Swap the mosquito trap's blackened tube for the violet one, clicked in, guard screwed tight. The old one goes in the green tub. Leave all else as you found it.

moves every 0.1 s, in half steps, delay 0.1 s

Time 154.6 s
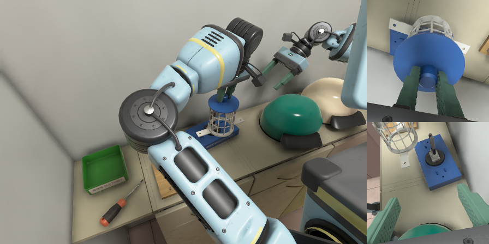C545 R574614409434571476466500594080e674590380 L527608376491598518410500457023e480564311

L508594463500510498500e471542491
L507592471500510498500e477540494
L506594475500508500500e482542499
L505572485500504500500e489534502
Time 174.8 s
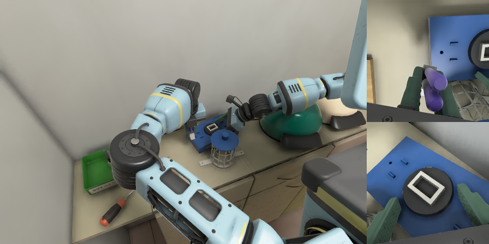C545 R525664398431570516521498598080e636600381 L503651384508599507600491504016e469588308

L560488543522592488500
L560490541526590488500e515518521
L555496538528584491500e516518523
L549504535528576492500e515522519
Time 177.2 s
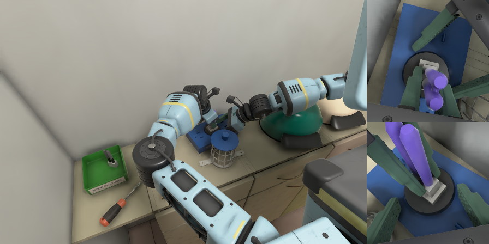C545 R526664397431570516521498598080e636600381 L524658398535592519547500412016e476602316

L500544500498500500500
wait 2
L500540500
L500532500e502504500
L500520500
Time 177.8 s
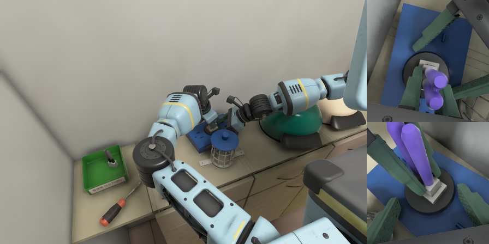C545 R526664397431570516521498598080e636600381 L524658398535591519547500412016e476602316

L500508500
L500500500
L500496500
hold
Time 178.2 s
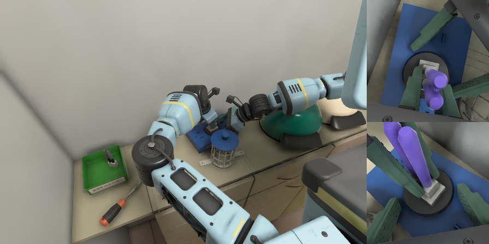C545 R525664398431570516521498598080e636600381 L524658398535592519547500412016e475601316

hold
hold
L500498500
L500500500
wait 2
L500502500498502500520
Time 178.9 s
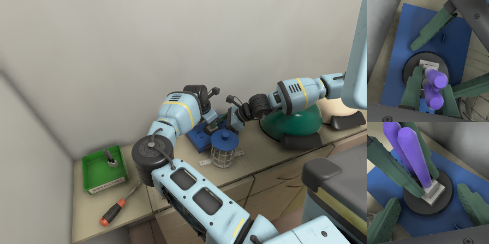C545 R525664398431570516521498598080e636599381 L524658398535592519547500412016e475601316

hold
hold
hold
hold
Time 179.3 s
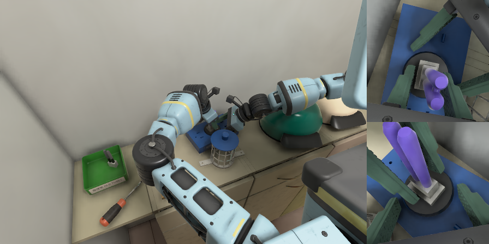C545 R525664398431570516521498598080e636599381 L524658398536592518547499412036e476601316

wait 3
R506496499 L500496500
R511484498 L500488500
R514462498 L500460500
R519454497 L500434500
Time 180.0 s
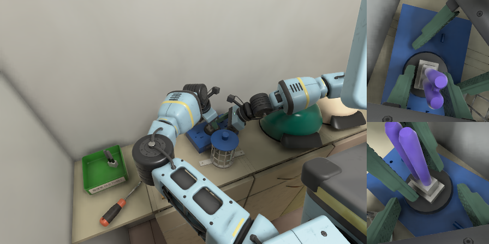C545 R527661398431571516521498598080e638597381 L524656398535592518547499412036e476599316

R517462495 L500418498502502502500e498456498
R511478496 L501416492503508505504e497452495
R504492499 L503426482508524512500
L507442473513538518500
